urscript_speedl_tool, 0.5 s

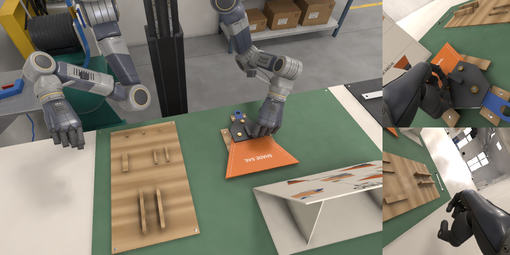R -346 563 385, -4 92 -39, 68 -26 -69, 10, tips 18 29 106, 18 65 108, 6 43 74, -10 40 66, -21 39 59. L 208 686 515, -14 99 -2, 33 7 94, 1, tips 17 -35 106, 21 -60 107, 7 -43 68, -10 -40 60, -21 -40 54. Base. Camera 699, -3 78 62, 100 3 0

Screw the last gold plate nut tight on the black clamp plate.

speedl(in_tool([-0.001, -0.001, 0.000, 0.00, 0.00, 0.00]), a=5) # right
rq_move(227) # right
set_thumb([0.000, 0.000, 0.000]) # right
set_index([0.000, 0.000, 0.000]) # right
set_middle([0.000, 0.000, 0.000]) # right
set_ring([0.000, 0.000, 0.000]) # right
set_little([0.000, 0.000, 0.000]) # right
speedl(in_tool([0.003, 0.004, -0.001, 0.01, 0.01, -1.75]), a=5) # left
rq_move(255) # left
set_thumb([0.002, -0.005, 0.002]) # left
set_index([-0.009, 0.001, 0.003]) # left
set_middle([0.000, 0.000, 0.012]) # left
set_ring([0.000, 0.000, 0.012]) # left
set_little([-0.001, 0.004, 0.011]) # left
set_base([0.000, 0.000, 0.000])
